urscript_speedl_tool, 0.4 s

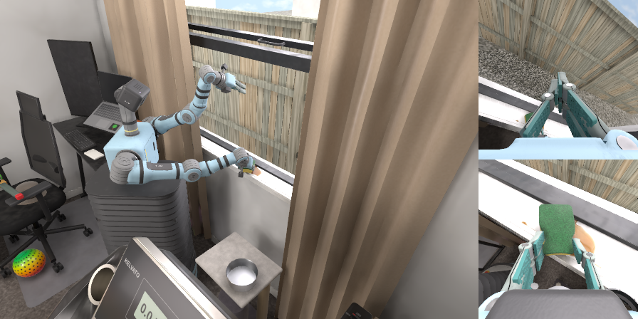R 52 875 1318, 18 74 65, 96 0 -27, 49. L 18 452 1377, 66 47 58, 75 -45 -48, 0. Camera 1758, 0 53 85, 100 -1 0

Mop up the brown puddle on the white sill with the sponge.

speedl(in_tool([-0.008, 0.017, -0.008, -0.09, 0.00, 0.09]), a=5) # right
rq_move(153) # right
speedl(in_tool([0.000, 0.000, 0.000, 0.00, 0.00, 0.00]), a=5) # left
rq_move(255) # left
